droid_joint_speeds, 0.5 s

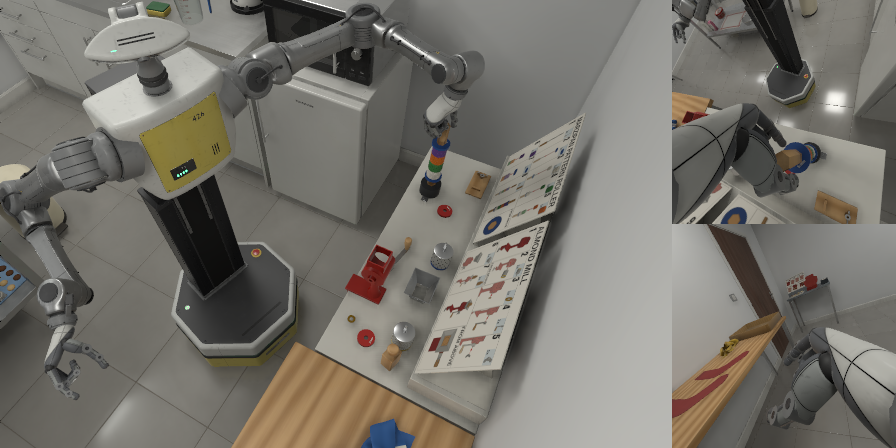R joints -51 27 10 124 -38 -21 145, 309 -527 946, 85 17 -49, 24 -97 7, 48, tips 11 7 134, 16 95 136, 7 47 80, -11 44 71. L joints 27 91 -21 95 105 -98 -103, 481 640 1097, 18 39 -90, 41 81 43, 29, tips 13 -19 134, 16 -82 136, 7 -47 78, -11 -44 69. Torso joints 803. Base. Camera 983 -332 2064, -41 41 -81, 71 70 -1

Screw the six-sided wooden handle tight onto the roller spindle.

[0.00, 0.00, 0.00, 0.00, 0.00, 0.00, 0.00, 0.54, 0.000, 0.000, 0.000, 0.000, 0.000, 0.000, 0.000, 0.000, 0.000, 0.000, 0.000, 0.000, -0.08, 0.08, -0.02, -0.03, -0.09, 0.49, 2.07, 0.73, 0.000, 0.000, 0.000, 0.000, 0.000, 0.000, 0.000, -0.001, 0.002, 0.000, 0.002, 0.003, 0.000, 0.000, 0.000, 0.000]
